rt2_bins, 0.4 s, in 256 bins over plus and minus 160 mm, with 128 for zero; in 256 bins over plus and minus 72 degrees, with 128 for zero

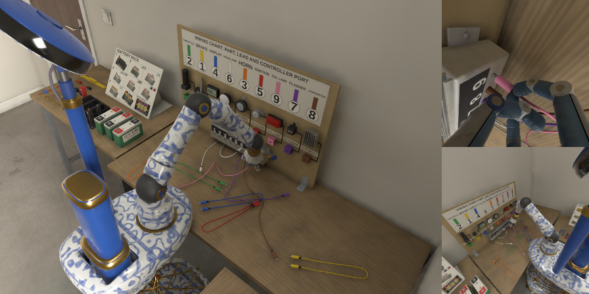R 604 -62 61, 38 24 -90, -93 8 -37, 14, tips 0 28 102, 9 0 133, -8 0 133. Base. Camera -415 -755 1236, 56 50 -66, 67 -74 1

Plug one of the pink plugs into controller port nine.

0 131 128 128 128 128 128 255 128 128 128 128 128 128 128 128 128 128 128 128
